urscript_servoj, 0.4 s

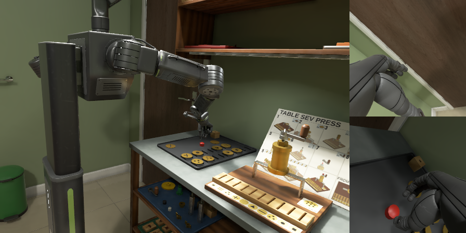R joints 79 22 -117 79 42 -36 71, 589 -59 897, 0 -1 -100, 94 34 0, 36, tips 12 15 105, 20 64 105, 6 64 106, -8 34 55, -18 33 50. L joints 116 130 -84 117 77 -64 10, 294 609 1241, 31 14 -94, -85 -40 -34, 81, tips 13 10 103, 18 -89 104, 3 -90 105, -11 -90 102, -24 -88 86. Torso joints 841. Base. Camera -287 -917 1304, 60 76 -24, 79 -60 6
servoj([1.3796, 0.3903, -2.0405, 1.3812, 0.7414, -0.6313, 1.2393]) # right
rq_move(140) # right
set_thumb([0.012, 0.015, 0.105]) # right
set_index([0.020, 0.064, 0.105]) # right
set_middle([0.006, 0.064, 0.106]) # right
set_ring([-0.008, 0.034, 0.055]) # right
set_little([-0.018, 0.033, 0.050]) # right
servoj([2.0203, 2.2604, -1.4631, 2.0432, 1.3403, -1.1249, 0.1779]) # left
rq_move(0) # left
set_thumb([0.013, 0.010, 0.103]) # left
set_index([0.018, -0.089, 0.104]) # left
set_middle([0.003, -0.090, 0.105]) # left
set_ring([-0.011, -0.090, 0.102]) # left
set_little([-0.024, -0.088, 0.086]) # left
set_torso([0.841])
set_base([0.000, 0.000, 0.0000])

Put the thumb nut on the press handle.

servoj([1.3153, 0.3701, -2.0332, 1.3155, 0.6887, -0.5882, 1.2482]) # right
rq_move(141) # right
set_thumb([0.013, 0.014, 0.105]) # right
set_middle([0.006, 0.063, 0.106]) # right
set_base([0.000, 0.000, -0.0001])
